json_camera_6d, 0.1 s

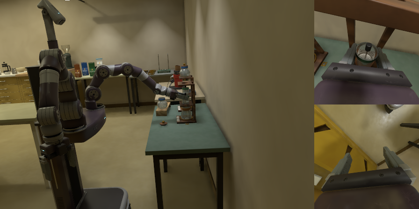R -375 255 878, 8 96 28, 55 -27 79, 94. L 216 -55 1680, 96 26 3, -5 27 -96, 57. Base. Camera 1303, -8 -96 -27
{"right": {"position": [-0.375, 0.255, 0.878], "rotation": [-0.828, -0.090, 0.553, 0.555, -0.274, 0.786], "gripper": 0.094}, "left": {"position": [0.216, -0.055, 1.680], "rotation": [0.261, -0.926, -0.273, -0.048, 0.270, -0.962], "gripper": 0.057}, "base": [0.000, 0.000, 0.000]}

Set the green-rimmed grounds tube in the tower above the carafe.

{"right": {"position": [-0.374, 0.255, 0.878], "rotation": [-0.828, -0.090, 0.553, 0.555, -0.274, 0.786], "gripper": 0.094}, "left": {"position": [0.216, -0.053, 1.680], "rotation": [0.268, -0.926, -0.268, -0.049, 0.265, -0.963], "gripper": 0.068}, "base": [0.000, 0.000, 0.000]}
